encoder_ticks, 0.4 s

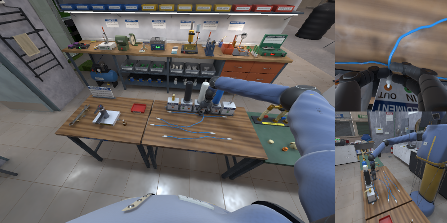R joints 77 38 -98 78 -70 -9 40, 867 -308 46, 5 0 -100, 2 100 0, 0, tips 0 -14 158, 15 6 159, -15 12 161. Torso joints 844. Base. Camera 138 -3 859, 67 3 -74, 4 -100 0
2925,2482,936,2930,1252,1947,2500,0,0,-14,158,15,6,159,-15,12,161,844,0,0,2048

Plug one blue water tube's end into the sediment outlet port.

2923,2470,933,2903,1259,1946,2485,0,0,4,146,15,-7,150,-15,-7,150,844,0,0,2048
